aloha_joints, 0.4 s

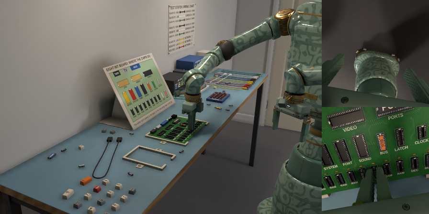R joints 70 28 -79 56 -136 90 -118, 578 -252 26, 0 0 -100, -86 -51 0, 6. L joints 86 29 -104 110 100 -90 110, 399 96 94, 1 0 -100, -1 -100 0, 110. Torso joints 344. Base. Camera 1337 757 574, -48 -81 -34, -86 51 0
[1.493, 0.509, -1.812, 1.922, 1.742, -1.568, 1.922, 1.00, 1.213, 0.480, -1.378, 0.980, -2.368, 1.564, -2.060, 0.06, 0.344, 0.000, 0.000, 0.000]

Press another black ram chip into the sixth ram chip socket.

[1.492, 0.506, -1.812, 1.915, 1.745, -1.568, 1.917, 1.00, 1.203, 0.458, -1.375, 0.933, -2.362, 1.542, -2.075, 0.00, 0.344, 0.000, 0.000, 0.000]
